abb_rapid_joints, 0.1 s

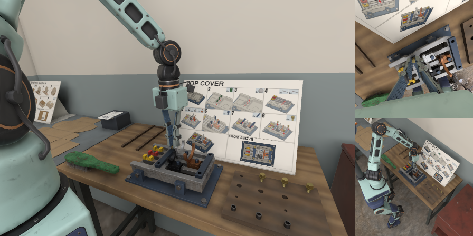R joints -50 36 -48 120 41 42 152, 436 75 80, 0 0 -100, 6 -100 0, 12. Torso joints 383. Base. Camera 53 -311 360, 68 64 -34, 67 -74 -6
MoveAbsJ [-50.2,35.8,-48.2,119.8,40.5,42.3,152.3], vmax, fine, tool0;
g_MoveTo 11.6;
Set_torso [383.0];
Set_base [0.0,0.0,0.0];

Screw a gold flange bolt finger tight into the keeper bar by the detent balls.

g_MoveTo 21.7;
